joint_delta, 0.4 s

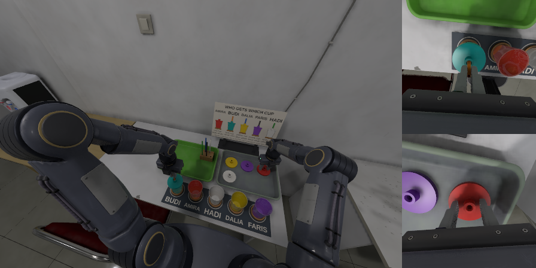R joints 6 65 0 63 -25 52 -6, 610 -243 27, 0 0 -100, 26 -97 0, 39. L joints 0 14 -4 127 -29 42 19, 340 246 175, 0 0 -100, 0 -100 0, 6. Torso joints 526. Base. Camera 52 22 789, 69 19 -70, 27 -96 0

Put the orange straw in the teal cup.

R501502500498500500500474 L501502499500500497500512 B500500500
